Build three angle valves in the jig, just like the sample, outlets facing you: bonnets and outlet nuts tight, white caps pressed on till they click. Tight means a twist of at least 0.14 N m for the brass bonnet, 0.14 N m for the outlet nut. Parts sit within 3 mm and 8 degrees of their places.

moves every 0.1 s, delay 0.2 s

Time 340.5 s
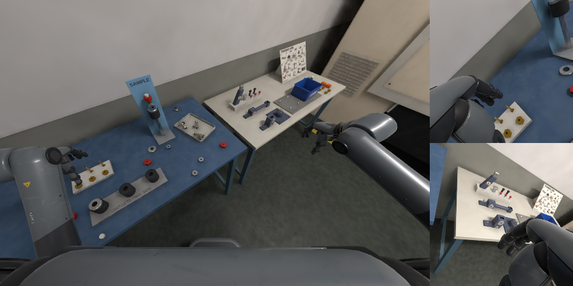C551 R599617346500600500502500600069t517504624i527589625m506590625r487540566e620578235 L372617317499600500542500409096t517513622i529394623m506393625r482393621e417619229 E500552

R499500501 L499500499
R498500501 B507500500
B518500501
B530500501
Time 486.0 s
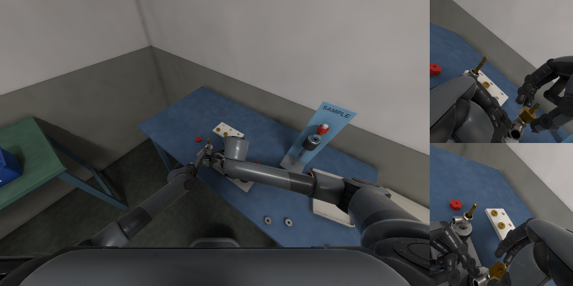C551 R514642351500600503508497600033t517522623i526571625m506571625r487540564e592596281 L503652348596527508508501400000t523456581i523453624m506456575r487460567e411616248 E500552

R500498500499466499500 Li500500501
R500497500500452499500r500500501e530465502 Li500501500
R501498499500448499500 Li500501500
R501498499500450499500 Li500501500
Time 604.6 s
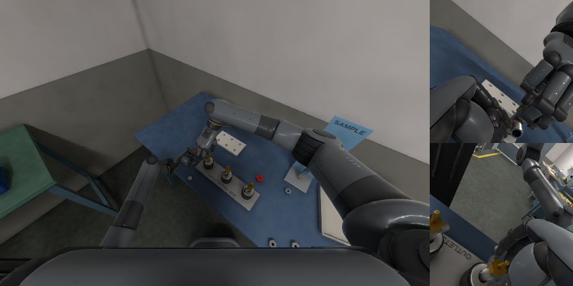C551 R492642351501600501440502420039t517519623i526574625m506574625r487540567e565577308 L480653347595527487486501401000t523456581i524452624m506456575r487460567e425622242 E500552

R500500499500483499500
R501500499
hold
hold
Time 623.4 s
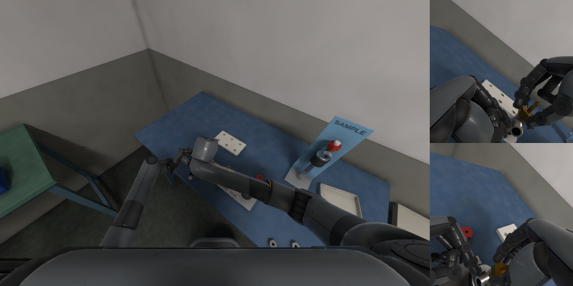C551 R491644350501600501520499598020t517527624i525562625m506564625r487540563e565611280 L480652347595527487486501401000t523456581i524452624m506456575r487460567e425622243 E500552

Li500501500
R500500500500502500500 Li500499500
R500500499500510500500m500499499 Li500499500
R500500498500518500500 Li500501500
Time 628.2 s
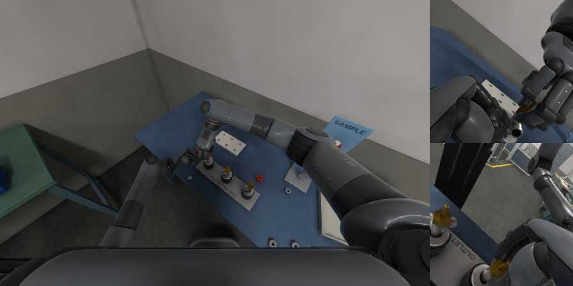C551 R492643350501600501444501417027t517525624i525568625m506569625r487541567e560577309 L480652347595527487486501401000t523456581i524452624m506456575r487460567e425622243 E500552

R500499500500501500500t502517495i499491497m500493497r500500497
R500499500500518500500t503525492i499487496m500489496
R500500500500539500500t502522492r500500497
R501499499500534501500t503520493i499487496r500500497
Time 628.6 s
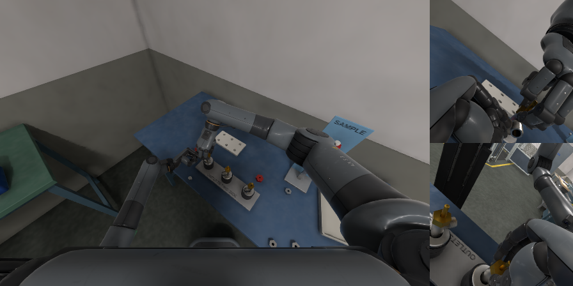C551 R492643350501600501440501420019t517530623i525565624m506565624r487541565e561577309 L480652347595527487486501401000t523456581i524452624m506456575r487460567e425622243 E500552

R502499499500515501500t503518494m500492497
Rt503516495i499489497m500493498r500500497
Rt503509498i499492498m500496499r500500497 Li500501500
Rt503508498i499494498m500497499
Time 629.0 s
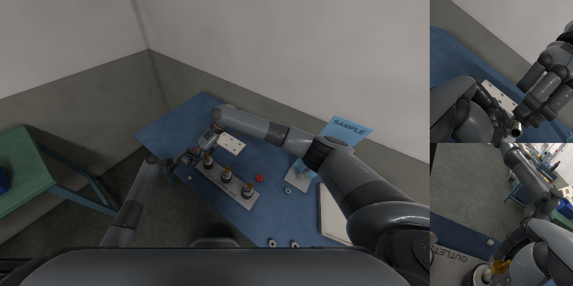C551 R491643350501600500415501447017t516531623i525564624m506564623r487541561e572581305 L480652347595527487486501401000t523456581i524452624m506456575r487460567e424622243 E500552

Rt502507498m500498499r500501497 Li500502499
Rt502506499
R502499500i499494499m500498500 Li500503499
R501499500t502508498r500501499
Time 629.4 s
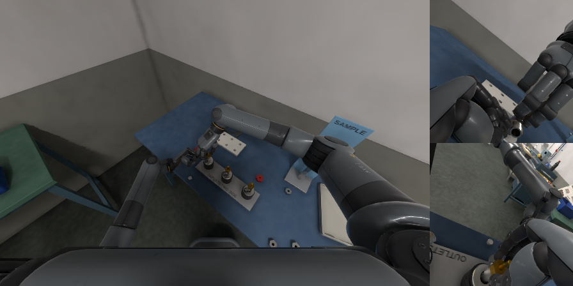C551 R492643350501600500415501447019t516530623i525565624m506565624r487541558e572581305 L480652347595527487486501401000t523456581i523453624m506456575r487460567e425622243 E500552

Li500503499
Rt501507498 Li500501500
Rt501506498m500499499
R501499500500503500500t501505499i500495499
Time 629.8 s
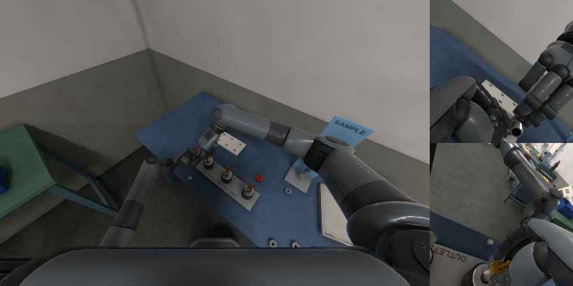C551 R492643350501600500415501447019t517530623i525565625m506564624r486542557e573580305 L480652347595527487486501401000t523456581i523453624m506456575r487460567e425622243 E500552

R500499500500512500500t501505499m500500499e511498497
R499499500500518500500
R500499499500512500500t502506498m500499500 Li500502499
Rt502507498i500494498m500497500
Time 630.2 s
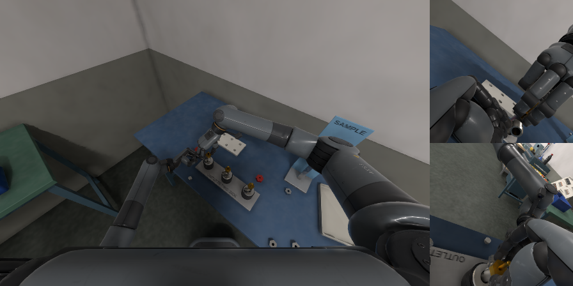C551 R492643350501600500409501458019t516529623i525564625m506565623r486543557e575580304 L480653347595527487486501401000t523456581i523453624m506456575r487460567e425622242 E500552

Rt502508498
Rt502509498i499493498 Li500501500
Rt503511498m500497499
Rt503512497i499493498
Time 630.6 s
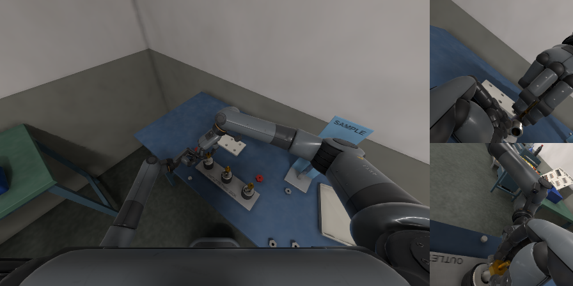C551 R492643350501600500407501464018t516529623i525564625m506563624r486543557e578581303 L480653347595527487486501401000t523456581i523453624m506456575r487460567e425622243 E500552

R499499500t503511498
Rt502509498i499494498m500498499
Rt502508498
Rt502507499m500499500
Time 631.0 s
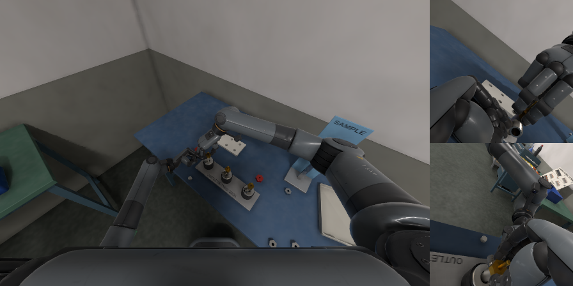C551 R492643350501600500407501464018t516529623i525564625m506563624r486543557e577581303 L480653347595527487486501401000t523456581i523453624m506456575r487460567e425622243 E500552

Rt502506499i500495499
R500499499500501500500
R500500500500515500500t502505499i500496499m500501500r500500501
R500500500500533500500t502504499r500500502
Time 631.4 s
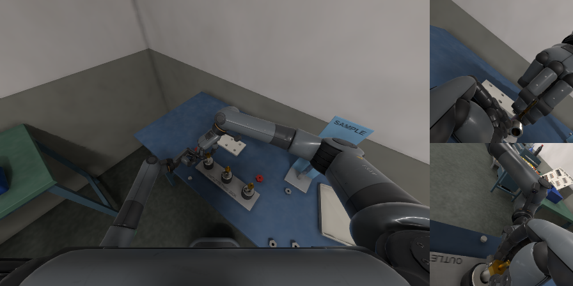C551 R492643350501600500407501464019t516529624i525564625m506563624r486543557e577581303 L480653347595527487486501401000t523456581i523453624m506456575r487460567e425622243 E500552

R500499499500529501500t502503499i500497499r500499503
R500499499500513501500
Rt502506499i500496499m500499500r500499502
Rt503509498i500495499m500498500r500500499
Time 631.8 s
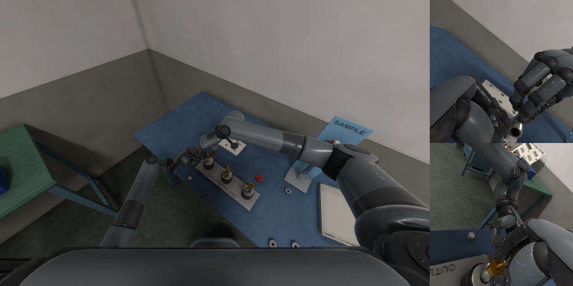C551 R492643350501600500400501498021t516527624i525565625m506564624r487542559e584582299 L480652347595527487486501401000t523456581i523453624m506456575r487460567e425622243 E500552

Rt503511497i499494498m500497499 Li500502499
Rr500501498
Rt502508499i500495499
Rt501502500i500498500m500501500r500500501 Li500501500
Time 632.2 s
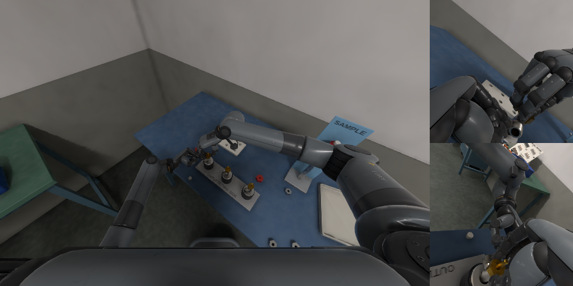C551 R492643350501600500400501498019t516528623i525565625m506562623r487542559e585582299 L480653347595527487486501401000t523456581i523453624m506456575r487460567e425622243 E500552

Rt500499500i500501500m500502501 L500499499
Rt500498500m500503501
Rt500498500i500502500m500503501 Li500501499
R500499499t500498500i500502500m500503500 L500500500
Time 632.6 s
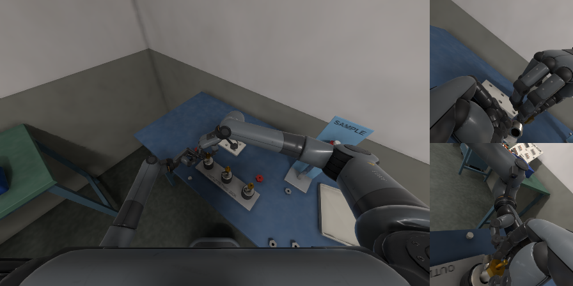C551 R492643350501600500400501498021t516527624i525566625m506563624r487542559e584582299 L480652347595527487486501401000t523456581i523453624m506456575r487460567e425622243 E500552

R500498499t501495500i501506500m500506500r500499501
R500492500t501491500i501509500m500510500r500499504 L500500500i500500499
R500485500t501493500r500499505 L499500500i500499500
R501480500m500506501r500499505 L494498500
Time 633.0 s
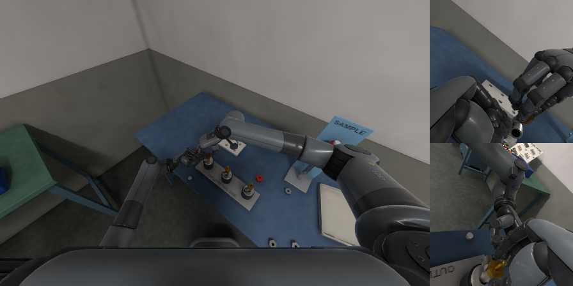C551 R492642350501600500400501499030t516523624i526570625m506568624r487541560e584582299 L480652347595527487486501401000t523457581i523453624m506456575r487460567e425622243 E500552

R501481499r500500504 L488496501
R500488499 L485496502
Rm500501500r500500501 L485496502
L490497502
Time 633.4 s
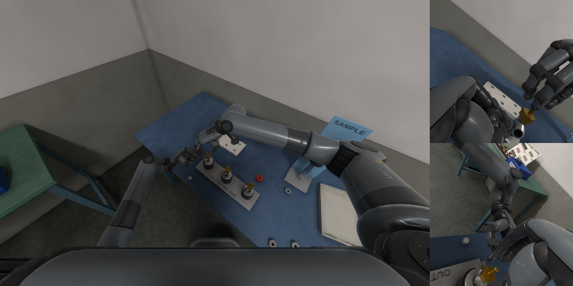C551 R492635350501600500400501499042t517517624i526576625m506576625r487540566e586579300 L476651348595527487486501401000t523457581i523453624m506456575r487460567e423621243 E500552

hold
hold
hold
hold
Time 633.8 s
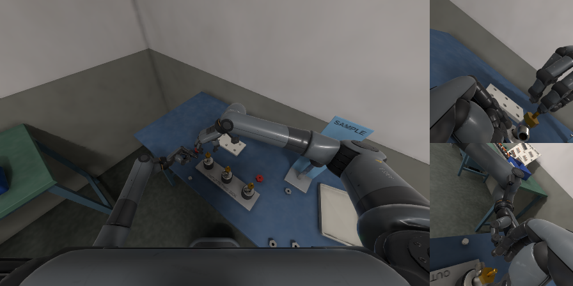C551 R492634350501600500400501499043t517517624i526576625m506576625r487540566e586579300 L473650348595527487486501401000t523457581i523453624m506456575r487460567e422621243 E500552

R499504500500508500500 L505501499
R499508500500516500500 L510503498
R499511499500519500500e507506492 L512503497
R500512499500519500500 L511502498
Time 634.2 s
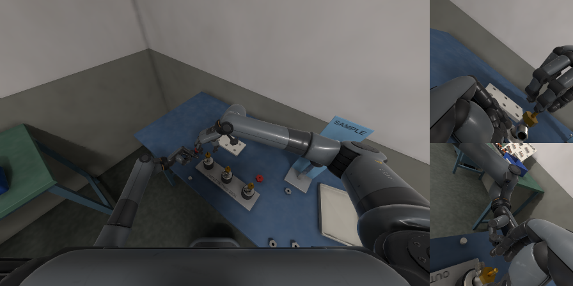C551 R492635350501600500400501507043t517517624i526576625m506577625r487540566e587579299 L475651348595527487486501401000t523457581i523453624m506456575r487460567e422621243 E500552

R500512500500517500500 L510502498
R499512499500512500500 L508503499499501501500
R499510500501507500500 L505502499
R500507500501503500500 L502501499500500500500i500499501
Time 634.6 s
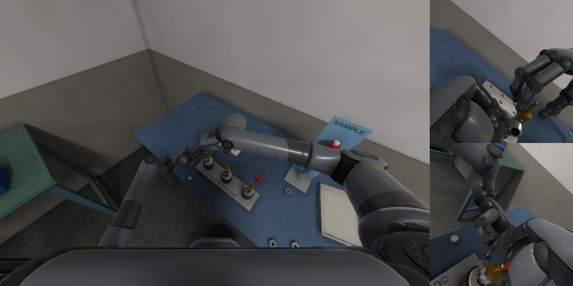C551 R491641350502600500406502533043t517517624i526576625m506577625r487540566e588583296 L479652347595527486486501401000t523457581i523453624m506456575r487460567e424621243 E500552

R500504499500501500500 L502500499
R500501499
Li500501500
Li500499501
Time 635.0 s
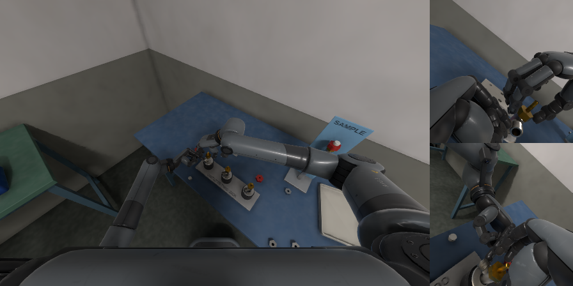C551 R491644350502600500407502537043t517517624i526576625m506577625r487540566e588586294 L480653347595527486485500401000t523456581i524452624m506456575r487460567e425621243 E500552

Rt500503500i500497500m500497500
R500500500t500509500i499491500m500491500 Li500501500
R501501500t500512500i499487500m500487500
Rt500512500i499487500m500487500 Li500502499
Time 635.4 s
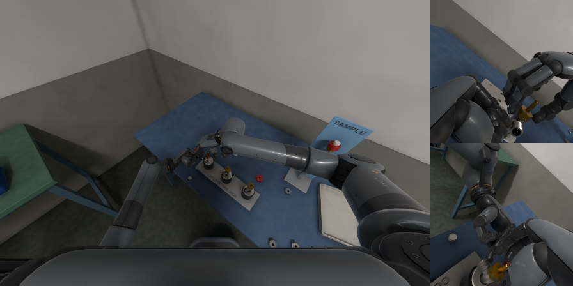C551 R491644350502600500407502537040t517518624i526575625m506575625r487540566e588586294 L480653347595527486485500401000t523456581i524451624m506456575r487460567e425622243 E500552

Rt500511500i499494500m500494500
Rt500498500i500499500m500494500 Li500502499
Rt501508497i499493498m500496498r500500499 Li500501500
Rt502518494i499488496m500491496r500500497 Li500499501
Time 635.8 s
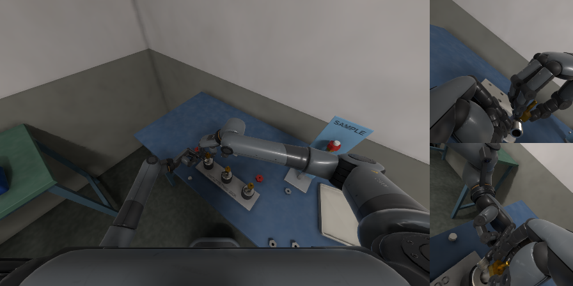C551 R492644350502600500407502537019t516528625i525564626m506563625r487540566e588586294 L480653347595527486485500401000t523456581i523454623m506456575r487460567e425622243 E500552

Rt502520494m500493496 Li500499500
Rt502519494i499488496m500492497r500500497
Rt503519494m500493497r500500497
Li500499500
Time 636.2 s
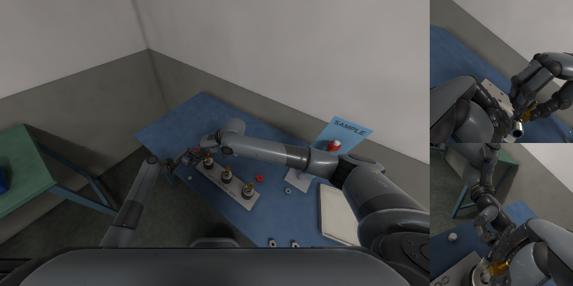C551 R492644350502600500407502537017t516529623i525563625m506561624r487540564e588586294 L480653347595527486485500401000t523456580i524453624m506456575r487460567e425622243 E500552

Rr500500497
R500499500500504500500
R499499500500521500500r500501497
R499499501499538501500
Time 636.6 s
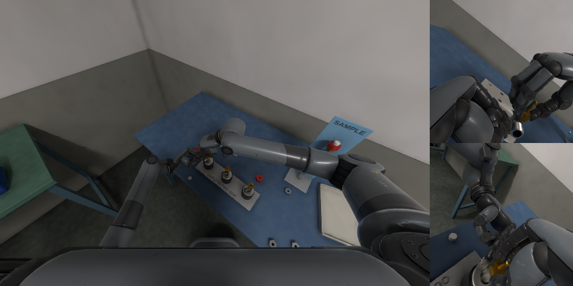C551 R492644350502600500408502538016t516529623i525563625m506561624r487540560e588586294 L480653347595527486485500401000t523456581i523453624m506456575r487460567e425622243 E500552

R500498501500532501500t504521493i499487496m500492496r500501498
R500498501501514501500t506524492i499486495m500491496r500501498
Rt507526491i499485495m500490496
R499498501500501500500r500501499
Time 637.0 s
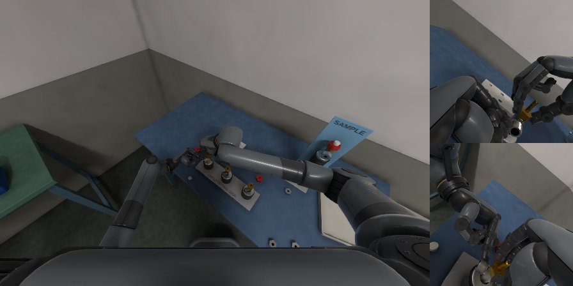C551 R492644350501600499430501571016t514529623i525562625m506560624r487542558e587594288 L480652347595527486486500401000t523456581i524452624m506456575r487460567e425621243 E500552

hold
hold
Rt506522493i499488496m500492497 L501500498
Rt503510498i500495499m500497499 L501500499
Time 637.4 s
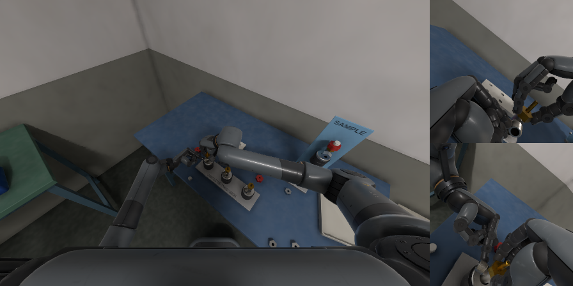C551 R491644350501600499431501572015t514529623i525562625m506559624r486543556e586595288 L480653347595527486486500401000t523456581i524452624m506456575r487460567e425621243 E500552

Rt500499500i500501500m500501500 Li500501500
Rt500499500i500501500 L501499499
Rt500499500i500502500m500502500 Li500501499
R500498499t500499500i500502500m500503500 Li500502499
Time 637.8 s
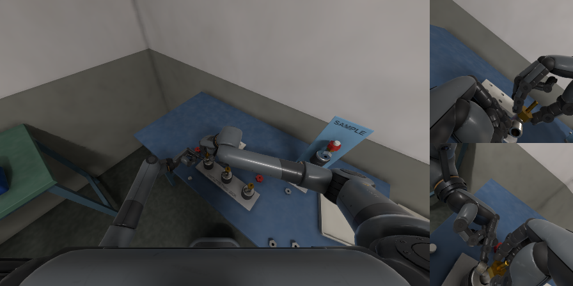C551 R491644350500600499431501572018t514527624i525563625m506560625r486543556e586595288 L480653347595527486485500401000t523456581i524452624m506456575r487460567e424621243 E500552

R500492499t501496500i500505500m500505500r500500501
R501485500t502491499i501510499m500511500r500499505 L499500500i500501500
R500480500t502490499i501511499m500513500r500497506 L494499501i500499500
R500481500t502494500r500498507 L488497502
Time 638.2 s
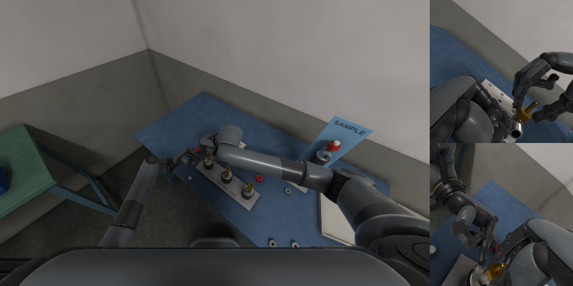C551 R491641350500600499431501572025t514524624i525567625m506564624r486543557e587594288 L480652347595527486485500401000t523457581i523453624m506456575r487460567e424621243 E500552

R500488500r500499505 L484495502
Rr500500504 L484495502
Rt500501500 L490497501
hold
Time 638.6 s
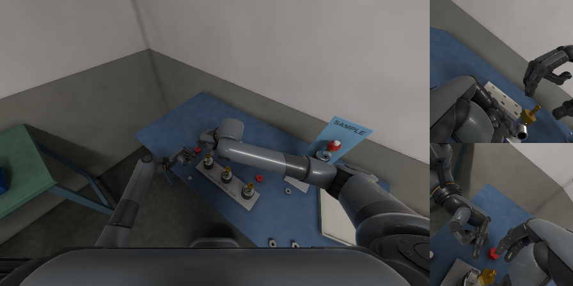C551 R491635350500600499431501572043t517516623i526576624m506576624r487540565e587592290 L475651348595527486485500401000t523456581i523453624m506456575r487460567e423621243 E500552

Rr500500501
hold
R500498500 L501499500500500501500
R501492500 L500493498502500507500
R504484499500501500500 L500485495505501515500
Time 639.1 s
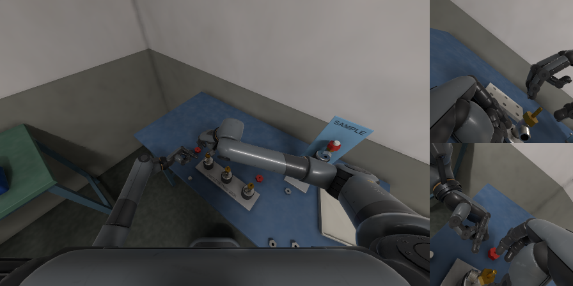C551 R491635350500600499431501572043t517517623i526577624m506576624r487540567e587592290 L473651348595527486485500401000t523456581i523453624m506456575r487460567e421621243 E500552

R514477494500505499500 L501478492508502523500
R526474489500509499500 L502472490509503529500e482494490
R541481485500514500500e532491479 L503467488510504534500e484494495
R552489483500518500500 L504464488511506537500e484493504
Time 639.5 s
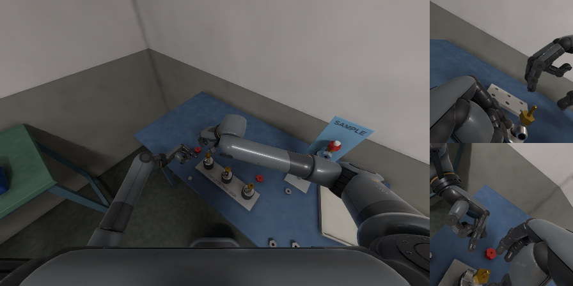C551 R494628349501600499433501575043t517517623i526577624m506576624r487540567e590590289 L473646346587548487484504401000t523456581i523453624m506456575r487460567e417619239 E500552

R552494483500517499500 L504465488510506538500e485493515
R544496485500515499500 L504467488509506538500
R533496489500512499500 L503471490507506534500
R522496492500508499500 L502477492505506529500
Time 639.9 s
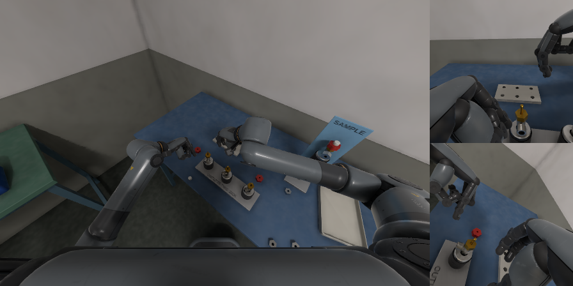C551 R513622342501600500452500588043t517517623i526577624m506576624r487540567e604586278 L473632341549587493473508404000t523456581i523453624m506456575r487460567e409616241 E500552

R511498496499504499500 L501483494503504522500
R504500499 L501488496502503516500
L501494498501502509500
R500500500500500500500
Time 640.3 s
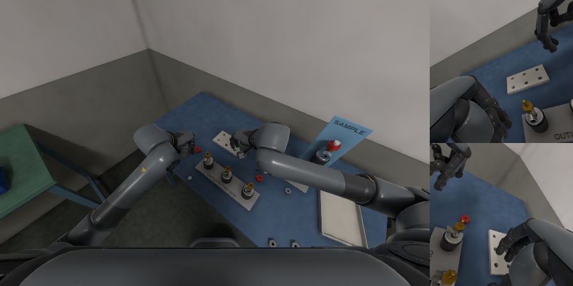C551 R524620338501600500464500593043t517517623i526577624m506576624r487540567e611584270 L472621338507600500464503407000t523456581i523453624m506456575r487460567e405612254 E500552

hold
hold
hold
L500500500
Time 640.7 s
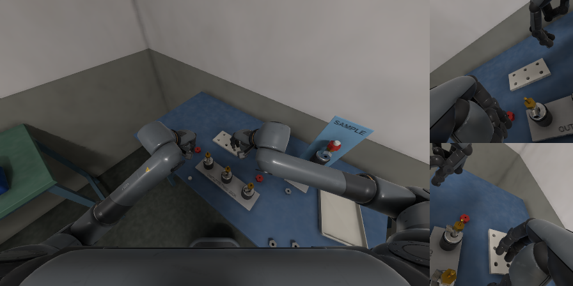C551 R524620338501600500464500593043t517517623i526577624m506576624r487540567e611583269 L472620337499600501463501407000t523456581i523453624m506456575r487460567e405611258 E500552

hold
R500501500 L501500500
hold
L500500500
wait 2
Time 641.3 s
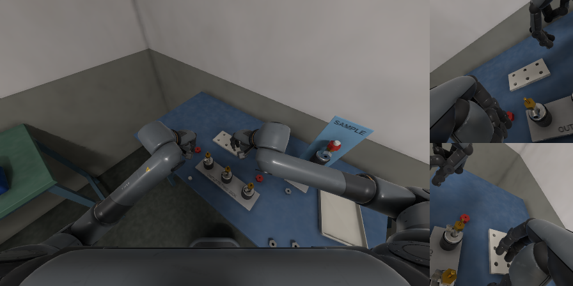C551 R524621338501600500464500593043t517517623i526577624m506576624r487540567e611583269 L473620337499600501462501407000t523456581i523453624m506456575r487460567e405611258 E500552

B500500499
B500500493
B500500485
B500500476
L501500500 B500500469
B500500462
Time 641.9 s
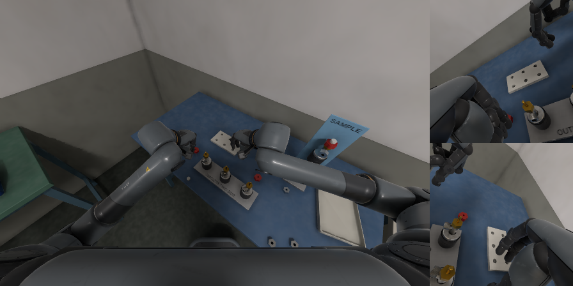C551 R524621338501600500464500593043t517517623i526577624m506576624r487540567e611584270 L473620337500600501462501407000t523456581i523453624m506456575r487460567e405611257 E500552

L501500500 B500500456
R501500500 L501500500500501500500 B500500450
R501500500500501500500 B500500444
B500500438
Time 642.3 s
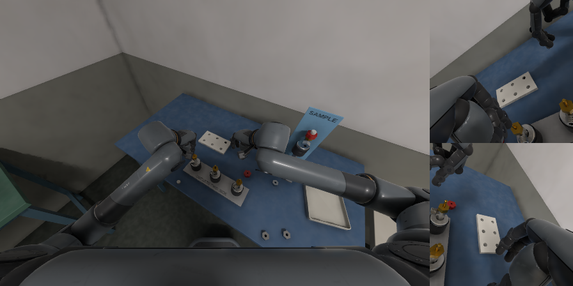C551 R524621338501600500464500593043t517517623i526577624m506576624r487540567e610584272 L473620337499600501462501407000t523456581i523453624m506456575r487460567e405611256 E500552

B500500433
B500500429
R501499499 B500500425
L501500499 B500500422
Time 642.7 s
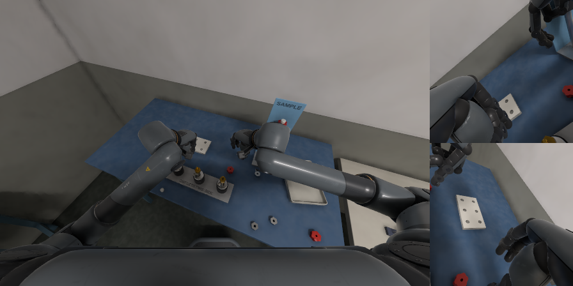C551 R525621338501600500465500594043t517517623i526577624m506576624r487540567e609584272 L473620337499600501462501408000t523456581i523453624m506456575r487460567e405611255 E500552

B500500419
B500500417
B500500416
B500500416
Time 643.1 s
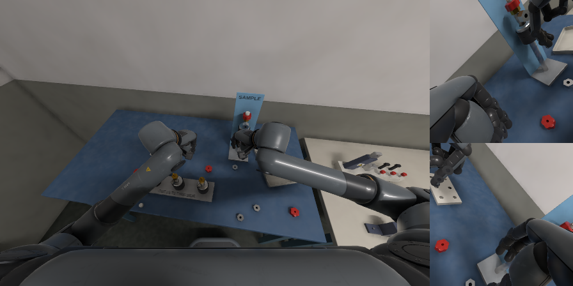C551 R525621338501600500465500594043t517517623i526577624m506576624r487540567e609583273 L473620337499600501462501408000t523456581i523453624m506456575r487460567e404611255 E500552

B500500417
L500499500 B500500418
B500500420
B500500423
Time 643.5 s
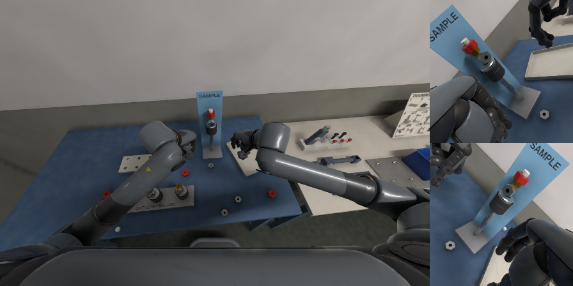C551 R525621338501600500465500594043t517517623i526577624m506576624r487540567e609583273 L473620337499600501462501408000t523456581i523453624m506456575r487460567e404611255 E500552

B500500426
B499500430
B499500435
L499500499 B500500440
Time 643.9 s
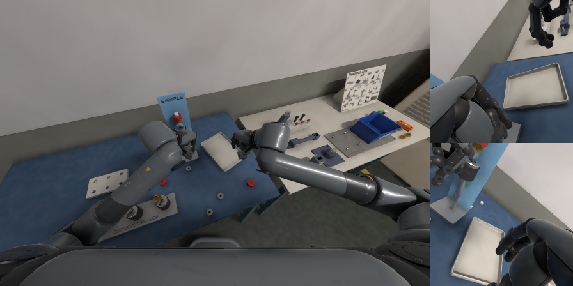C551 R525621338501600500465500594043t517517623i526577624m506576624r487540567e610583272 L473620337499600501462501408000t523456581i523453624m506456575r487460567e405611256 E500552

R499500500 B500500446
B500500452
B500500459
B500500465
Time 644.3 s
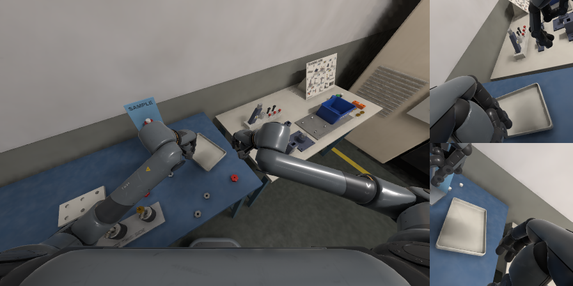C551 R525621338501600500465500594043t517517623i526577624m506576624r487540567e610583271 L473620337499600501462501408000t523456581i523453624m506456575r487460567e405611256 E500552

B500500473
R499500500 B500500480
L499500500 B500500488
R498500500 L498500500
